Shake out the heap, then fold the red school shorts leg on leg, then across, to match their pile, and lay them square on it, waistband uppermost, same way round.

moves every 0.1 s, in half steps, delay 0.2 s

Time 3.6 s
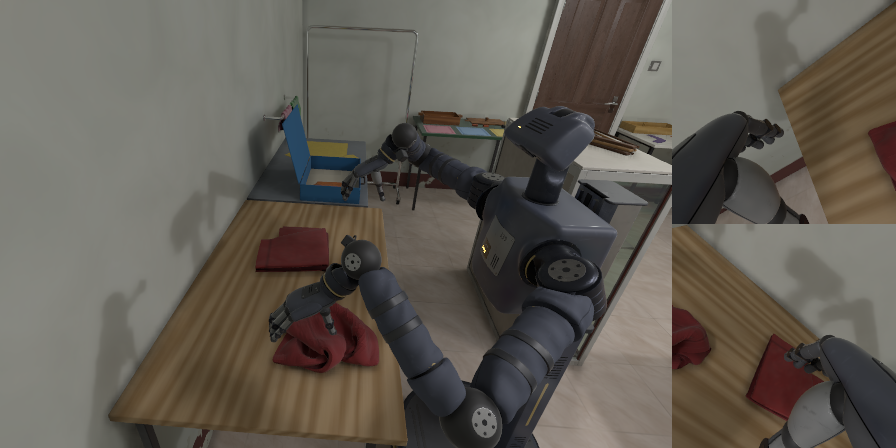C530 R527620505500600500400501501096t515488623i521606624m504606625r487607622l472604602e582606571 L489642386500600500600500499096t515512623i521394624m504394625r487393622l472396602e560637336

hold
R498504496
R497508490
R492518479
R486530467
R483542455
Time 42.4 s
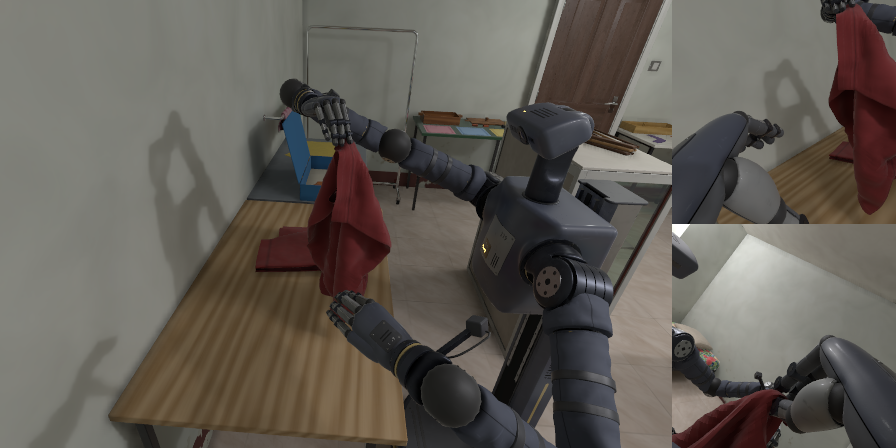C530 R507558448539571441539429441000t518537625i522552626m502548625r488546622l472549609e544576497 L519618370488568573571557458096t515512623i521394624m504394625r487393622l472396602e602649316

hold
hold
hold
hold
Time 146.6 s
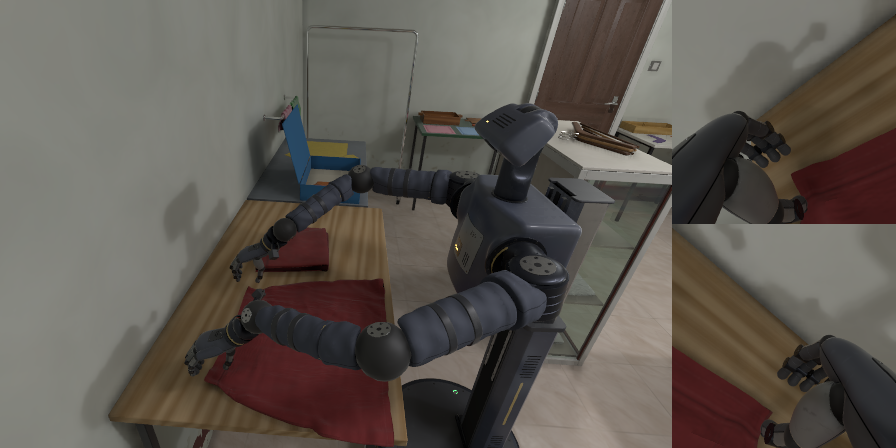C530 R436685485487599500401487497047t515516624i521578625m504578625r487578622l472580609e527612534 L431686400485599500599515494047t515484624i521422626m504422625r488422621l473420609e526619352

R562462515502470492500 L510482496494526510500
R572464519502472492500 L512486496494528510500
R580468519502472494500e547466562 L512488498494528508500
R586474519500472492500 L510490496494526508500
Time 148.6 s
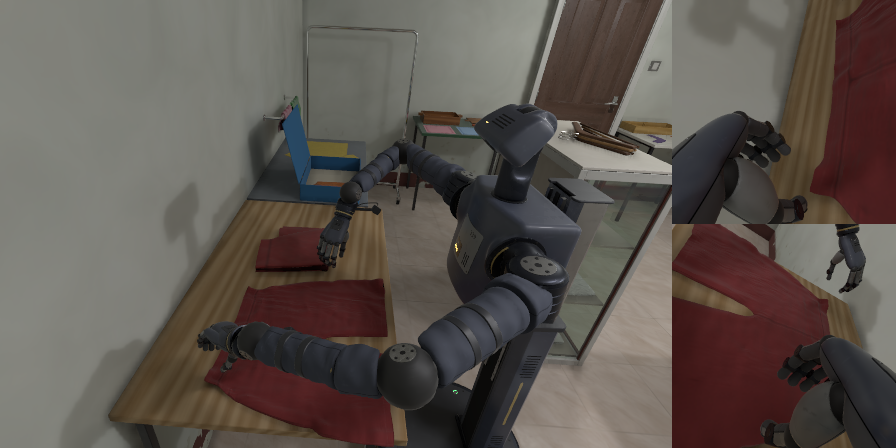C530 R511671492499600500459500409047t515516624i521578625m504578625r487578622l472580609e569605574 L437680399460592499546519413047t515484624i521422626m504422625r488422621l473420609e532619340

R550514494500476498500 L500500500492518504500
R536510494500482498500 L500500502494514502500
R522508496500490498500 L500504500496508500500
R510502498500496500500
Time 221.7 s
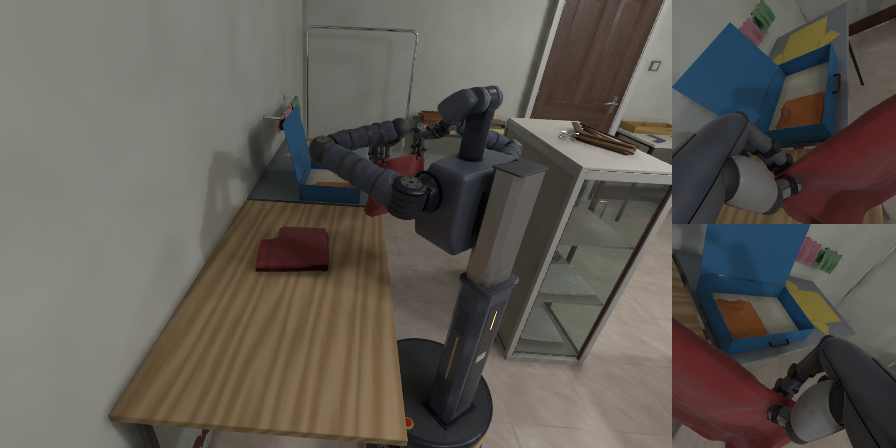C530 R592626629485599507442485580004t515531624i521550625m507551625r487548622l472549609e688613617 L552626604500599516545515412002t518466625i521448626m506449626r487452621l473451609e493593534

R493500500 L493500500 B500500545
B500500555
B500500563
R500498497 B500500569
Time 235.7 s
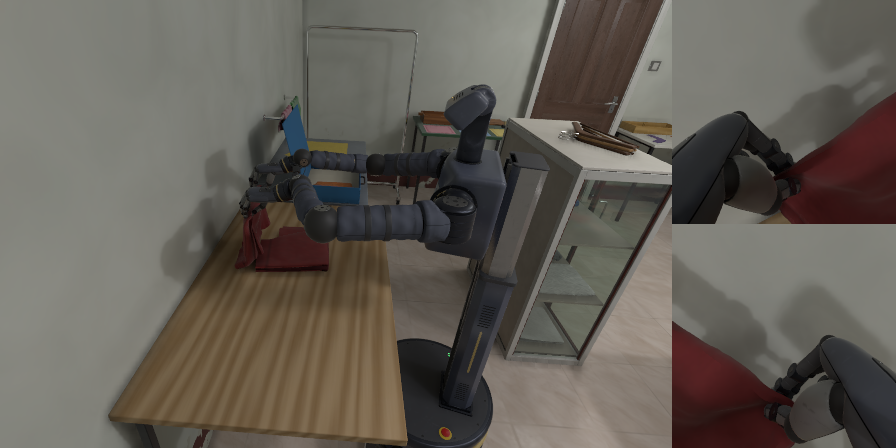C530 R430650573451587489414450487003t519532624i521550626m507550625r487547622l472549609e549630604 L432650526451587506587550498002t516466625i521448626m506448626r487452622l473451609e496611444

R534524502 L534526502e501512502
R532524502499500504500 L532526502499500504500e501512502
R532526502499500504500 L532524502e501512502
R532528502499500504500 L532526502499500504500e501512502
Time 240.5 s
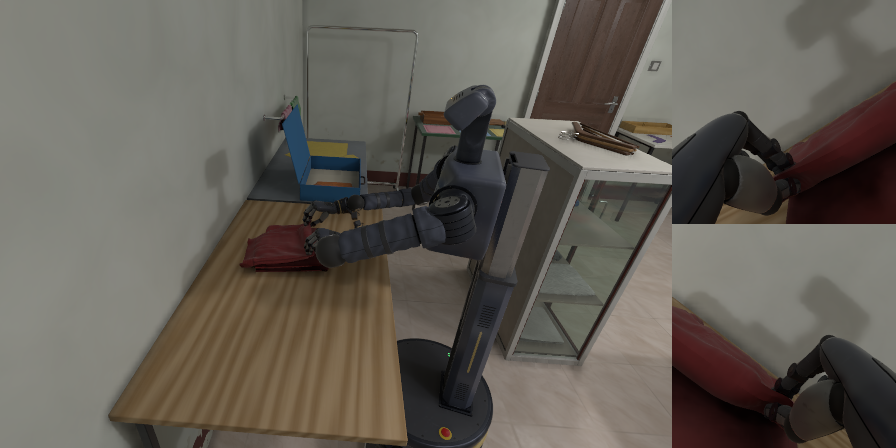C530 R478686575433572482429431484003t519532624i521550626m507550625r487547622l472549609e602666615 L484686529432573502573568501002t516465625i521448626m506448626r487451622l473451609e504641459

R514508498501496502500 L520508496499496503500e539570479
R516508499 L520506496499496503500e529544491
R518510503 L521508502501498502500e525536498
R518508503 L520508504e527536498
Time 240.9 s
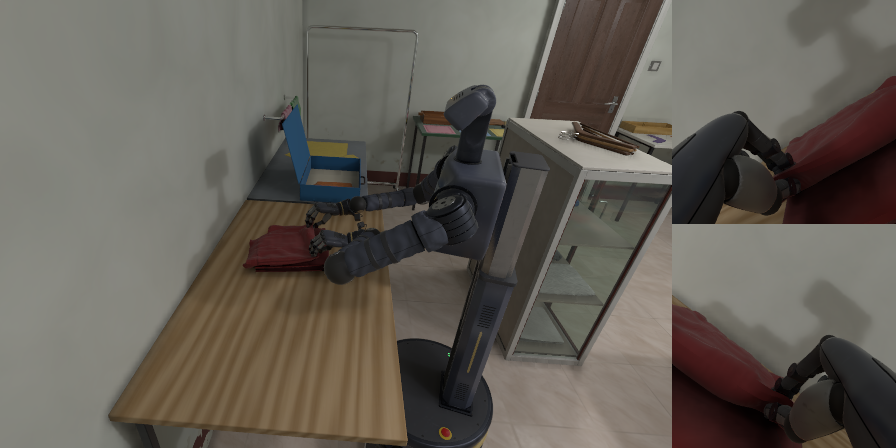C530 R481688575433572481430431483003t519532624i521550626m507550625r487547622l472549609e605666616 L488688528431573499573569503002t516465625i521448626m506448626r487451622l473451609e511655456

R520508502 L520508502499500503500e524532497
R520506502499500503500 L519506500e521526500
R520506502 L517506501e516520497
R520504502500502500500 L516506503500504500500e513516496
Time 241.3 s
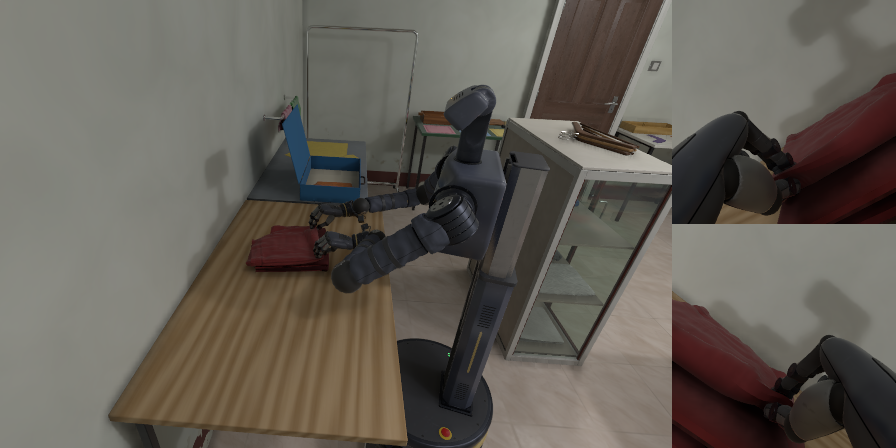C530 R485690575433571481431430483003t519532624i521550626m507550625r487547622l472549609e609667615 L492690529430572498572570503002t516465625i521448626m506448626r487451622l473451609e516662455

R518504505502504499500 L514506504e513514494
R520506504500506500500 L514504504500504500500e513514494
R518504505 L512504505500504500500e513514494
R516504505500504500500 L509502503500504500500e513514494
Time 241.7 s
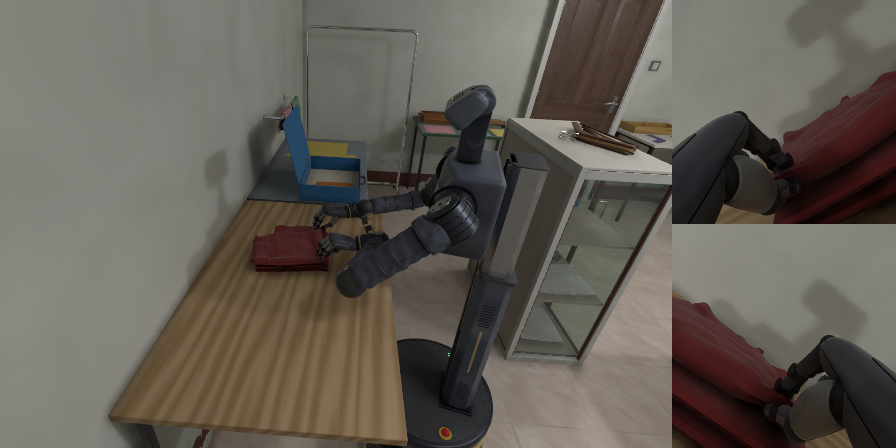C530 R489691576432571482430430484003t519532624i521550626m507550625r487547622l472549609e614669614 L495691530430572500572570501002t516465625i521448626m506448626r487451622l473451609e519665455

R513502506 L505502503e513512494
L503502501e511512494
L503502501
hold
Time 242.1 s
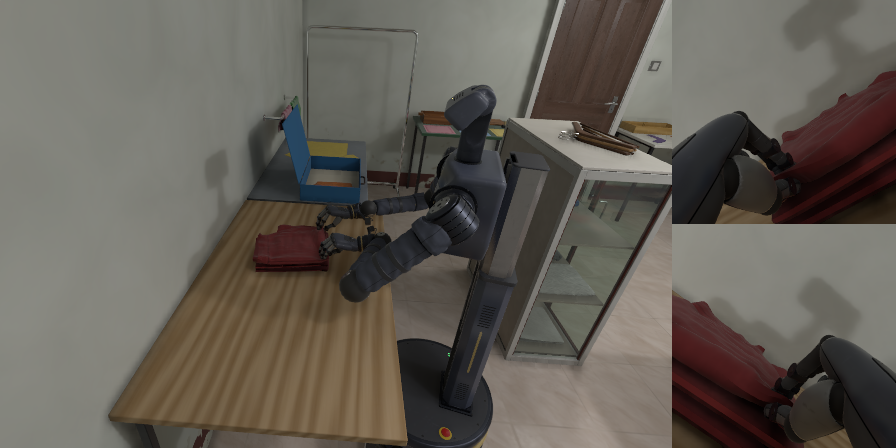C530 R491691577432571484430430486003t519532624i521550626m507550625r487547622l472549609e617669613 L496691530430572501572570500002t516465625i521448626m506448626r487451622l473451609e521667454

R503500501
hold
hold
hold
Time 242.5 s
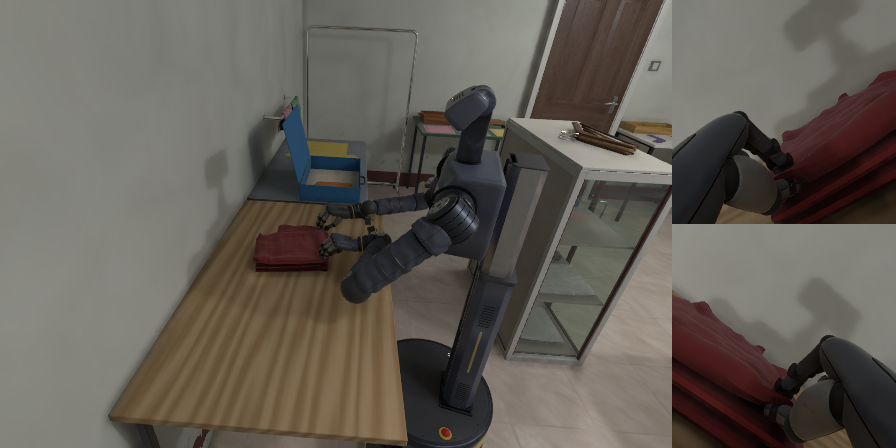C530 R491691577432571483430430486003t519532624i521550626m507550625r487547622l472549609e617669613 L496691530430572501572570500002t516465625i521448626m506448626r487451622l473451609e522668454

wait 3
R503500501500502500500 L500500500502502499500
R504500501 L503498501e510508491
R506500500500502500500 L502498499500502500500e516514491
R507498502500502500500 L502500499e514512491
R507498502500502500500 L502500499501502502500e512510492
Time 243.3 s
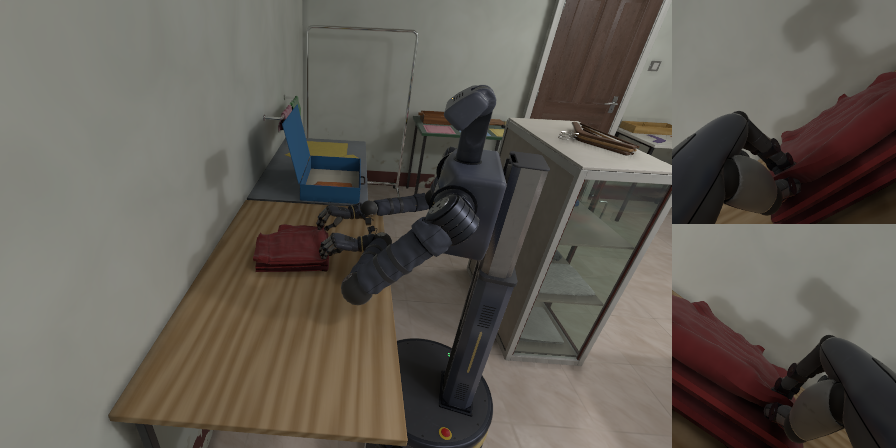C530 R492691577431571484430430486003t519532624i521550626m507550625r487547622l472549609e618670612 L497691530431572503572569500002t516465625i521448626m506448626r487451622l473451609e523669452

R506498500500502500500 L502500499501502502500e510510493
L502500499500502500500e506506494
hold
hold
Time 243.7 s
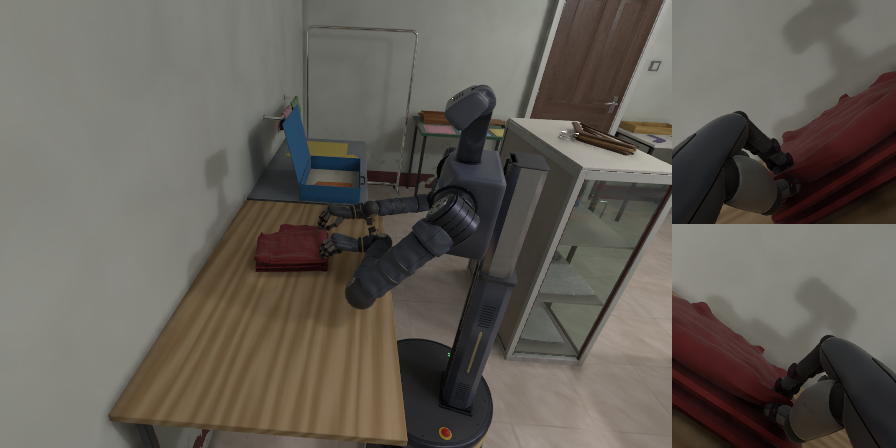C530 R493691577431571485430430487003t519532624i521550626m507550625r487547622l472549609e619671611 L497691530430572504572570499002t516465625i521448626m506448626r487451622l473451609e525671451

hold
hold
hold
L501502502
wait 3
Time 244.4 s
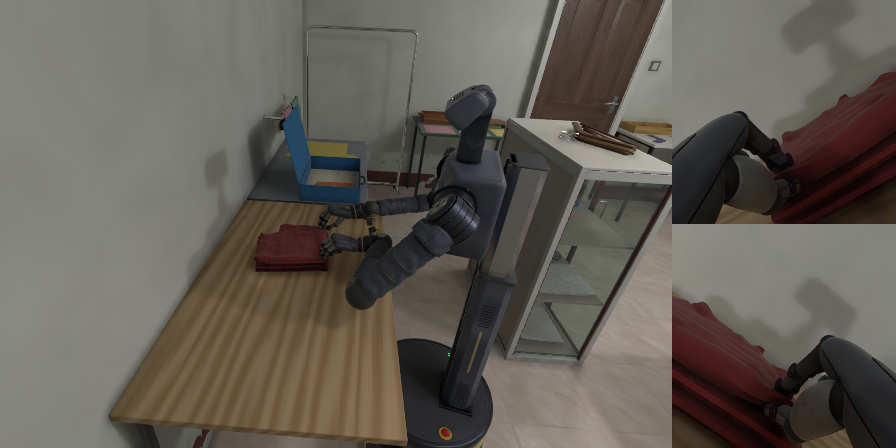C530 R493691577431571485430430487003t519532624i521550626m507550625r487547622l472549609e619671611 L497691531430572504572570499002t516465625i521448626m506448626r487451622l473451609e526671451

Rt501537483i497479490m498490495r500502500l499502500 Lt504462481i497523489m499511494r501500500l499498501
R502498499t499519493i499499499m497502498r499511501l498510501 L500498500t502481492i499503498m498498497r500491501l497490502e510510497
Rt497498499i500514501m497516500r499521500l499517501 Lt500504499i500488500m499488500r500484501l498481501e515514495
R500496500t496489500i499519500m498516500r499522500l500519500 L500498500t499513500i499482500m500484499r500483500l500479500
Rt497485501i500519499m499516500r501515499 L500496500t499517501i499480499m501484500r501488499e513508496
R500498500i500513498m499511500r501507499l501508499 Lt499514500i500488498r501491499l502492499e518512496
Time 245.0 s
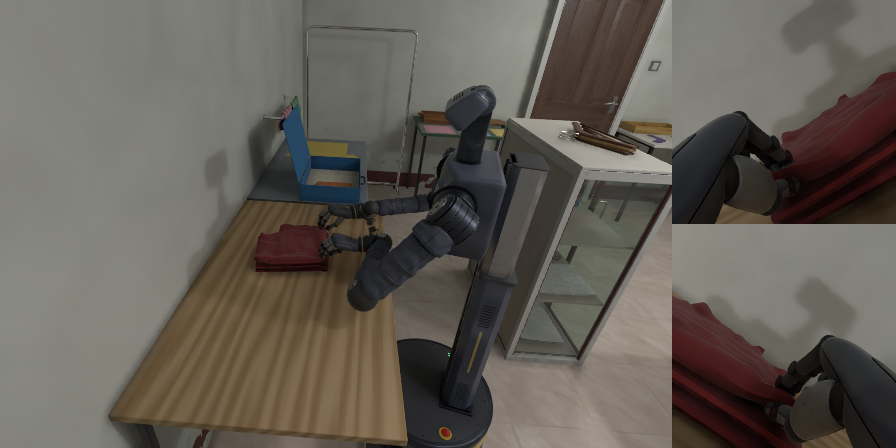C530 R493691577431571485430430487011t517534623i521558627m505559625r487561622l471561610e619671611 L497691531430572504572570498009t516465623i521441626m504440626r487440623l470438610e527673450

R500498500t500496500i500505499m500506500l501506500 L502498499t500506500i500497499m500495500r500494499l501496499
Ri500499500m500502500l501504500 Lt500505501e514510498
R500496500t500501500 L500498500t500503501m500501500l500499500e518512496
Ri500499500 Lt500501500e516512497
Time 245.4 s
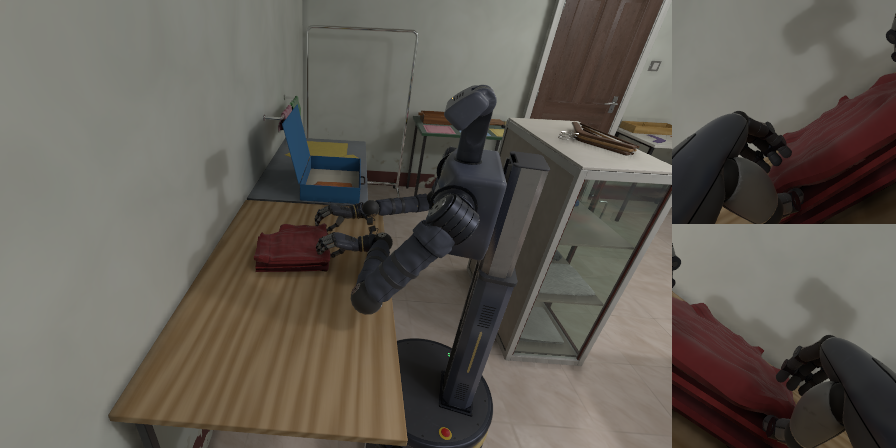C530 R493690577431571485430430487038t515520624i521574625m504573625r487572621l472573609e619670611 L497690531430572504572570498037t515479624i521427625m504427625r488429621l472426609e530675449

R500498500 L497498499t500499500e514510498
R500498500t500501500 L500498500e514508498
Le508504499
hold
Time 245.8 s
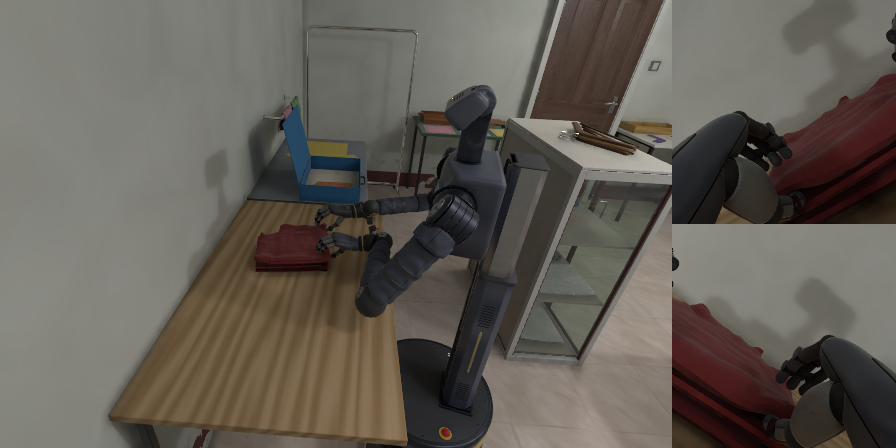C530 R493690577431571485430430487037t515521624i521572625m504573625r487572621l472575609e619670612 L497690531430572504572570499037t515480624i521428625m504428625r487428621l472425609e534677449

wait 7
R500500500
hold
hold
hold
hold
R506500500 L506500500e511506501
R515500500 L517500501e521514502
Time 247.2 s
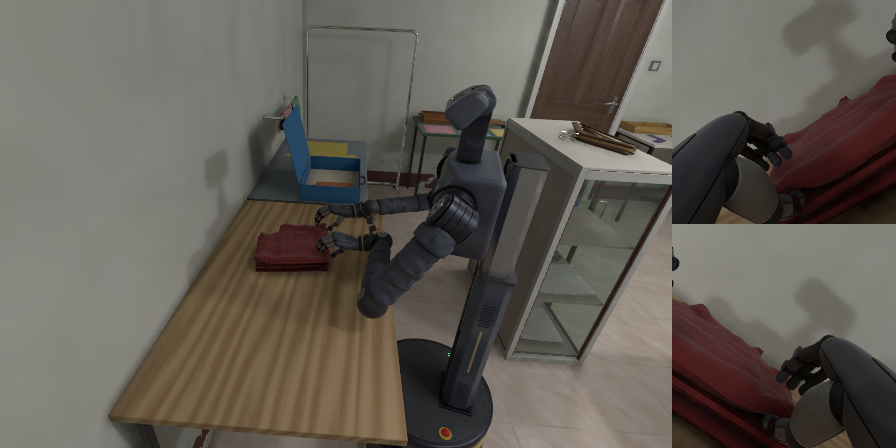C530 R493690577431571485430430487036t515521624i521572625m504573625r487572621l472575609e619670612 L497690531430572504572570499036t515479624i521428625m504428625r487428621l472425609e534677449

R528498502 L530498501e532520502
R536496501 L538496500e531518505
R535494504501500496500 L531492499499502496500e523512501
R528490508502500493500 L515488495497504490500e517508493
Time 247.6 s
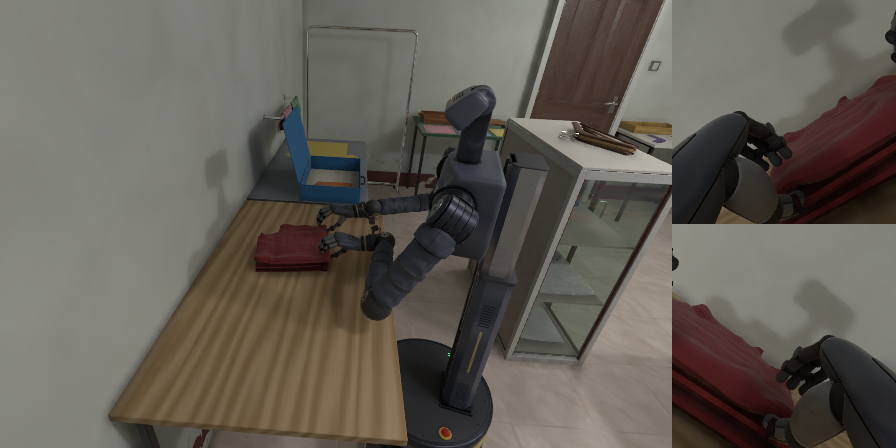C530 R497689577431571485430430487036t515521624i521572625m504573625r487572621l472575609e624669612 L501690531430572504572570499036t515479624i521428625m504428625r487428621l472425609e540681449

R519482515505500488500 L500480481498506486500e512506477
R515474520506500486500 L492468469498508482500e500498466
R510466526505500484500 L489460459498510480500
R507464529503498484500 L487456454496510480500
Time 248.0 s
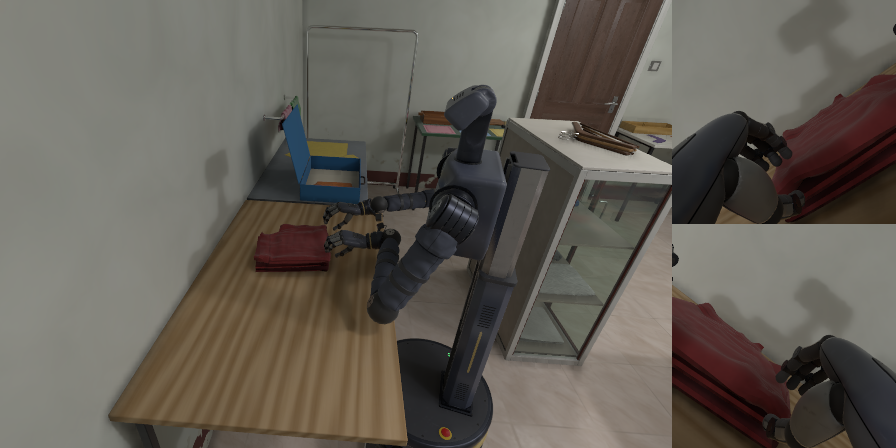C530 R503687580436576487426435486036t515521624i521572625m504573625r487572621l472575609e627662619 L504686528436577505577564495036t515479624i521428625m504428625r487428621l472425609e542682445

R503464530503498484500 L485462454496510482500
R503468528506496486500 L484466457495512483500
R500472525506490486500 L485472461495516485500
R498474526505486488500 L484474463494520487500
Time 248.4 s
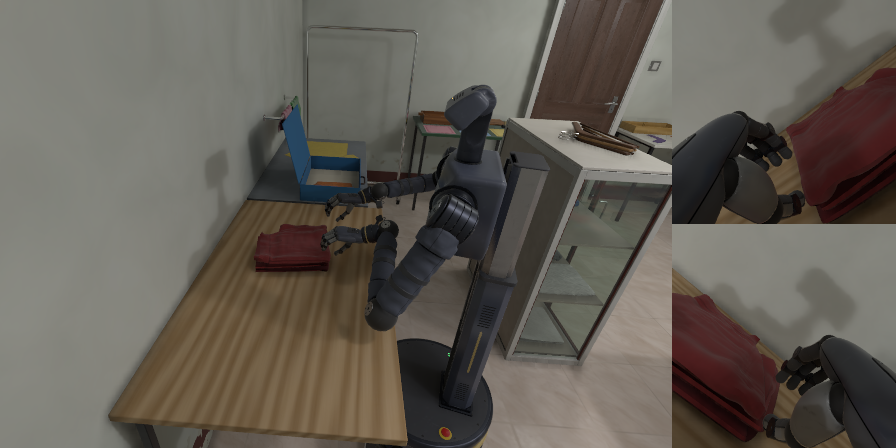C530 R505679587446584489418445482036t515521624i521572625m504573625r487572621l472575609e623646630 L502677518450587507585550485036t515479624i521428625m504428625r487428621l472425609e538678436

R498474526505486490500 L483476466494522489500e471464442
R498476526505484488500 L481476466494524489500
R498476526505484488500 L481478466493524490500
R496474527505486490500 L479478467493524490500
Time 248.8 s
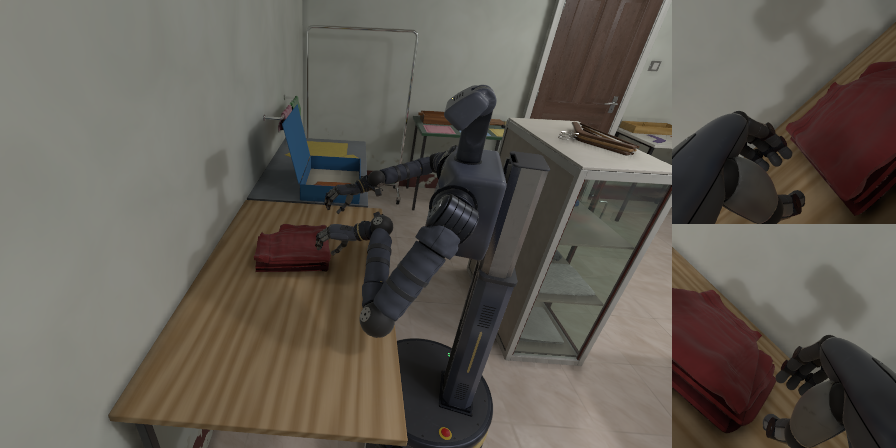C530 R505674592456589487416454471036t515521624i521572625m504573625r487572621l472575609e619630637 L498672510460591511586542469036t515479624i521428625m504428625r487428621l472425609e532671423

R495476523505484490500 L477478467494524489500
R493476523505484488500 L475480468494522489500
R492476521505484488500e482484504 L474482471494522489500
R492478521505484488500e480490502 L472484471494524487500
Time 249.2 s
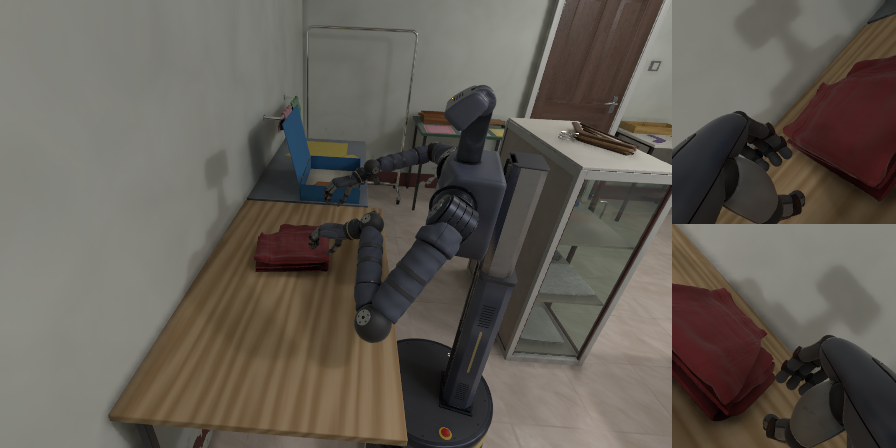C530 R504669597463592487417461462036t515521624i521572625m504573625r487572621l472575609e616623639 L494668504468594512582534455036t515479624i521428625m504428625r487428621l472425609e529661410

R490478522505484490500 L469484470494524487500
R488480523505484490500 L469484470494524489500
R486480523505484490500 L467486470494522489500
R486480521505484488500 L468490472494522489500
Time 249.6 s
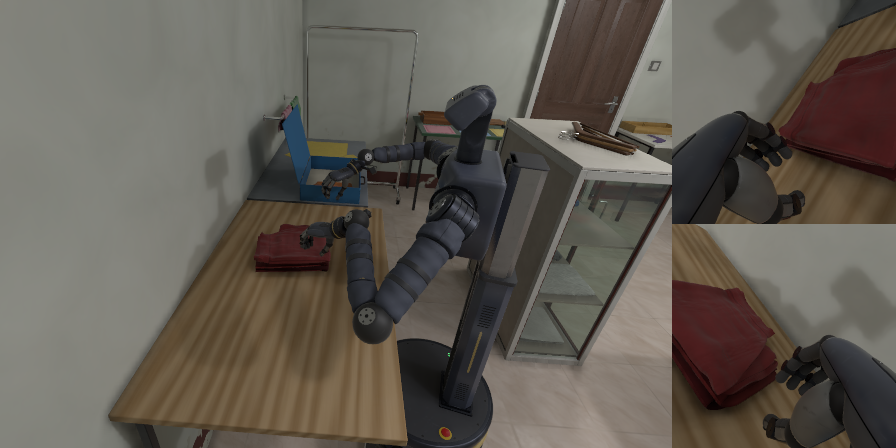C530 R503665602472595486419469451036t515521624i521572625m504573625r487572621l472575609e611622639 L489665498478597512576525439036t515479624i521428625m504428625r487428621l472425609e528648400

R486484521505486490500 L469492476494522489500
R485486518504488492500 L472492479495518491500
R489490512502492493500 L481494485498512492500
R494494508501496496500 L489498491499508496500
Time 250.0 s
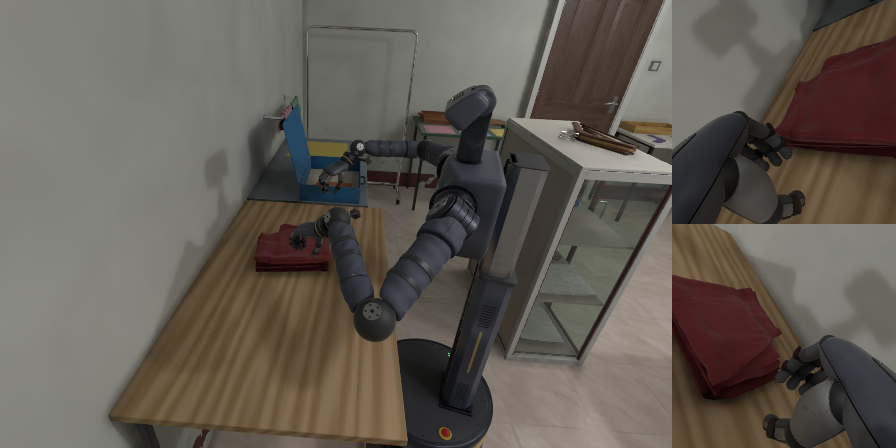C530 R500661607481597487423477441036t515521624i521572625m504573625r487572621l472575609e604623638 L482663492488599511566516427036t515479624i521428625m504428625r487428621l472425609e527641395

hold
L499500498
hold
R500500500
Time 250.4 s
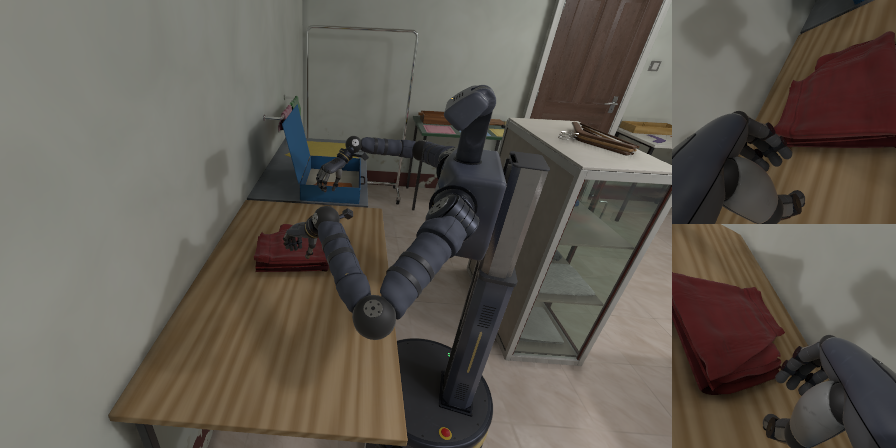C530 R499660608484598487424479438036t515521624i521572625m504573625r487572621l472575609e602623638 L480662490490599510563514423036t515479624i521428625m504428625r487428621l472425609e527639394

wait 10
R500498500t500495500i500505500m500504500r500505500l500505500 L500498500t500504500i500496500m500495500r500496500l500496500
R501496502t500487500i500513500m500513500r500514500l500513500 L499496498t500512500i500488500m500487500r500487500l500487500
R501494502t500479500i500521500m500519500r500517501l500520498 L501494496t500520500i500480500m500481500r500480500l500481498
R503492503t500475500i500525500m500523501r500520500l500521494 L500492494t500525500i500475500m500475500r500475500l500479495
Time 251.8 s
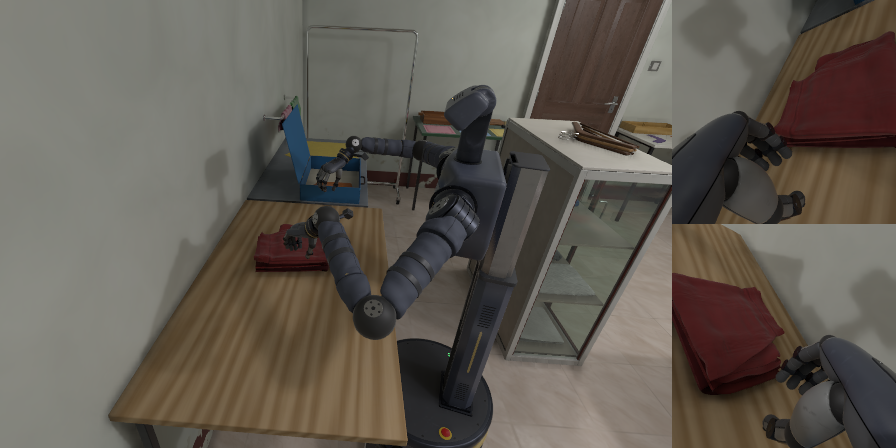C530 R499659608484598487424479438052t515514624i521580625m504580625r487581622l472584610e602623638 L480662490491599511563514423050t515485625i521420626m504420626r487420622l472417610e527639394

R503490503t500478499i500521499m500522500r500520500l500516493 L500490494t500523499i500480500m500477500r500477500l500485494
R504488505t500486498l500510495 L499488492l500490495
R504488505m500508499r500508500 L501488491i500495498l500494497
R504488505r500505500 L501488491i500497499
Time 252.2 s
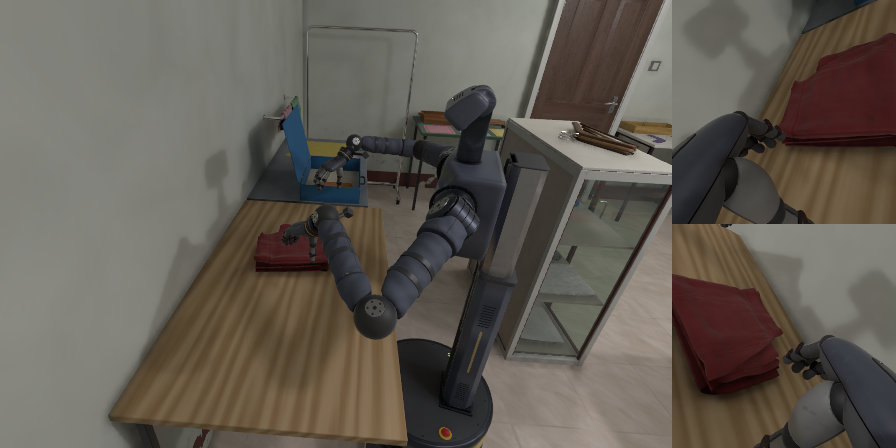C530 R500657609484598487424479438096t515489623i521605624m504605626r487603622l472603603e602622638 L480660489490599511563514423096t515511623i521398625m504395626r487394622l472398604e527638393

R503488503 L499488492
R503488503 L499488492
R503488503 L499490492
R506488505 L501490491
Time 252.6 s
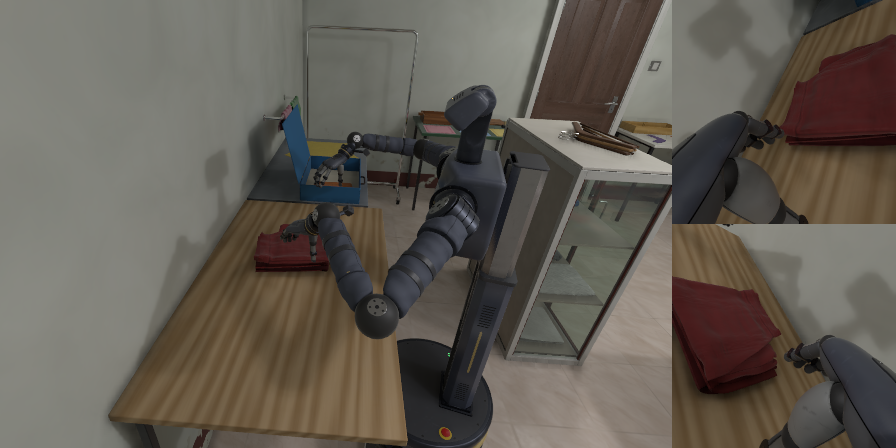C530 R500655610484598487424479438096t515488623i521605624m504606625r487607622l472604602e603621638 L480657487490599511563514423096t515512623i521395624m504394626r487393622l472396602e528636392

R506488505 L501488491
R504488505 L499488492
R504488505 L499488492
R504488505 L499488492
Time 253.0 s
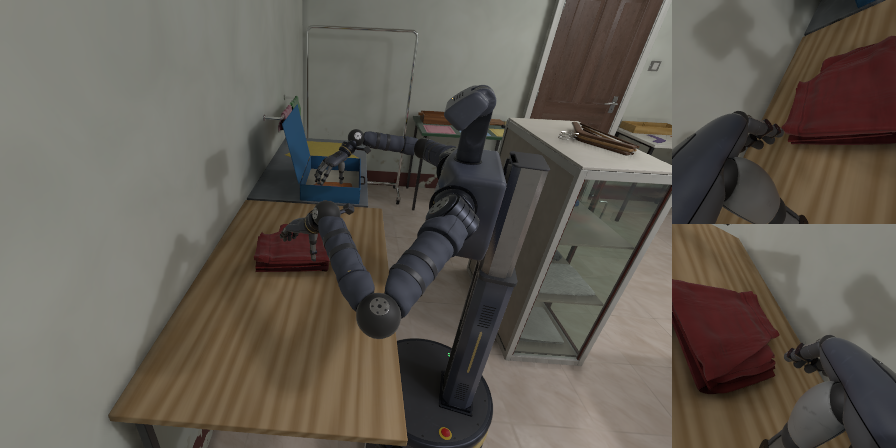C530 R501652611484598487424479438096t515488623i521605624m504606625r487607622l472604602e603620639 L480655485490599511563514423096t515512623i521394624m504394626r487393622l472396602e528634390

R504488505 L499488492
R504488505 L499488492
R504488505 L499488492
R503488503 L502488493
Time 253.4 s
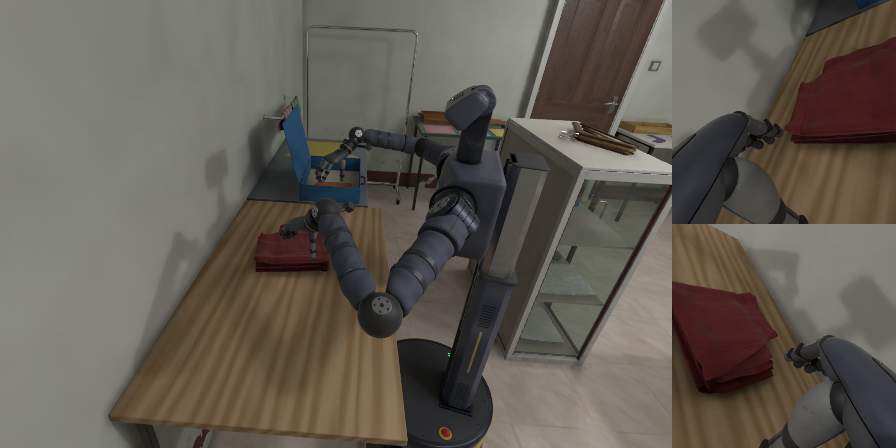C530 R502650612484598487424479438096t515488623i521605624m504606625r487607622l472604602e604620639 L480652484490599510563514423096t515512623i521394624m504394626r487393622l472396602e529633389

R503490503 L500490494
R503492503 L500492494
R503494501 L500494494
R501496502
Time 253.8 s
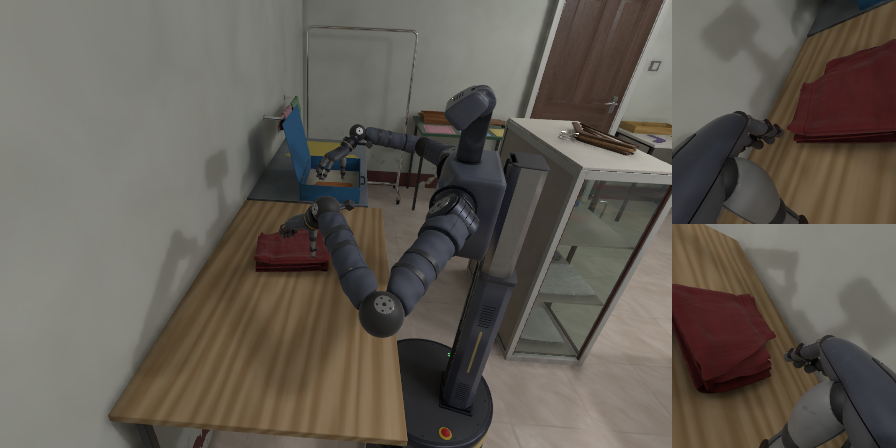C530 R502648613484598487424479438096t515488623i521605624m504606625r487607622l472604602e604619639 L480650482490599511563514423096t515512623i521394624m504394626r487393622l472396602e529631388

L500498500
L500498500
hold
hold
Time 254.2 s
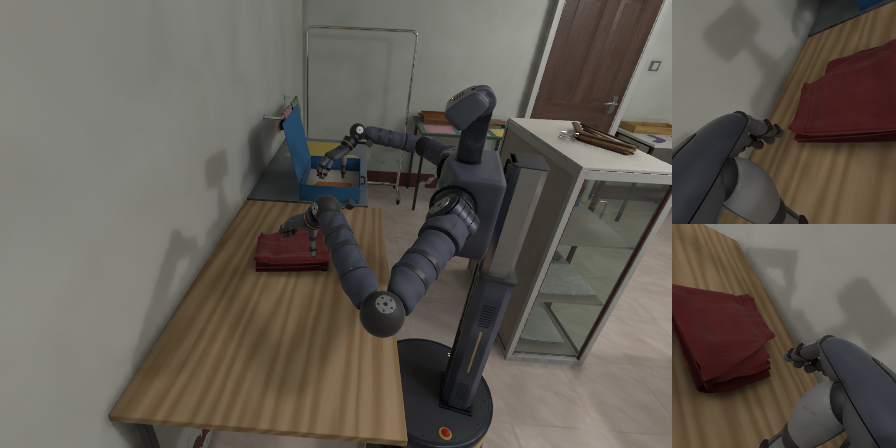C530 R503647613484598487424479438096t515488623i521605624m504606625r487607622l472604602e604619639 L480650482491599511563514423096t515512623i521394624m504394626r487393622l472396602e529631388

hold
hold
hold
hold
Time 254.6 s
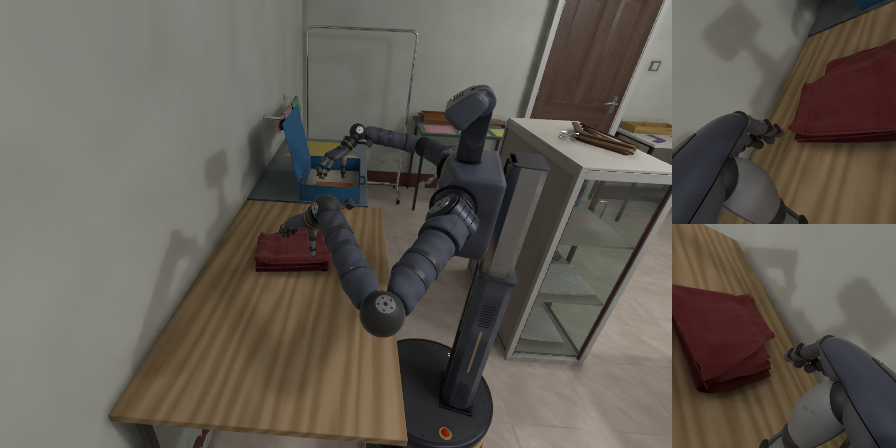C530 R503647613484598487424479438096t515488623i521605624m504606625r487607622l472604602e604619639 L480650482491599511563514423096t515512623i521394624m504394626r487393622l472396602e529631388

hold
hold
hold
hold
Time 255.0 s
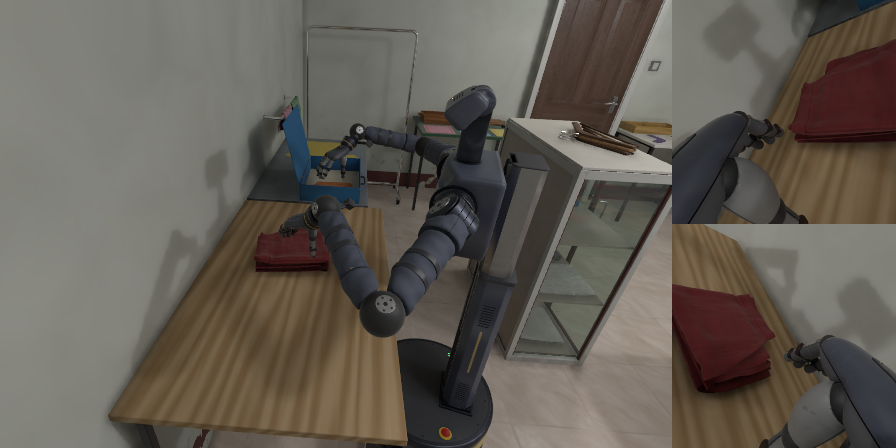C530 R503647613484598487424479438096t515488623i521605624m504606625r487607622l472604602e604619639 L480650482491599510563514423096t515512623i521394624m504394626r487393622l472396602e529631388

done
